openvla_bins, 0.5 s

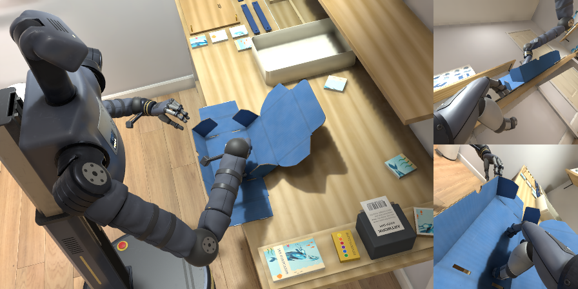R 79 62 1579, 27 60 75, -17 -74 65, 81, tips 14 0 124, 22 96 126, 7 96 125, -10 41 64, -21 39 58. L -129 -81 1796, 84 55 1, -29 43 85, 55, tips 15 -12 124, 24 -81 126, 6 -82 125, -10 -40 67, -21 -39 59. Base. Camera 2030, -13 -65 -75

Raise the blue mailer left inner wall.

128 128 128 128 128 128 220 128 128 128 128 128 128 128 128 128 128 128 128 128 128 128 159 136 150 109 137 93 146 128 128 128 128 128 128 128 128 128 128 128 128 128 128 128 128 128 128
